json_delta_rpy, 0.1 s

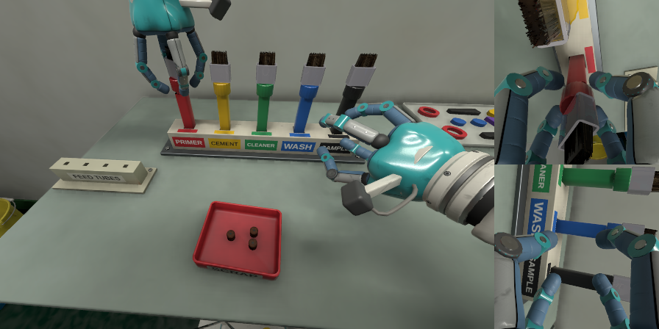R 397 -68 107, 79 56 -26, 55 -45 70, 50, tips 0 -32 123, 32 0 123, 0 31 123, -31 0 124. L 443 203 140, 0 1 -100, -73 -68 -1, 36, tips 0 24 123, 24 0 123, 0 -25 123, -25 0 123. Base. Head 12 46. Camera 155 17 268, 68 15 -72, 22 -98 0

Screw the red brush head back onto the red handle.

{"left": {"position": {"x": -0.8, "y": 0.5, "z": 0.0}, "rotation": {"roll": -0.2, "pitch": 0.0, "yaw": 11.9}}}
